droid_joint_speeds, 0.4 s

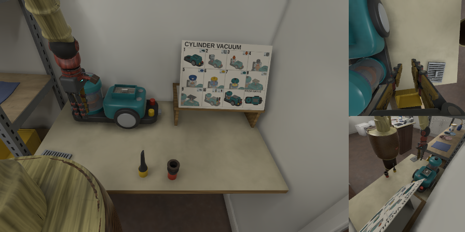R joints 1 24 42 89 0 24 -77, 558 -13 159, 0 0 -100, -97 25 0, 27. Torso joints 371. Camera -117 -231 703, 73 -18 -65, -18 -98 8

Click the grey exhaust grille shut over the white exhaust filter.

[-0.33, -0.01, 0.20, 0.17, -0.05, -0.37, 0.46, 0.75, 0.000]
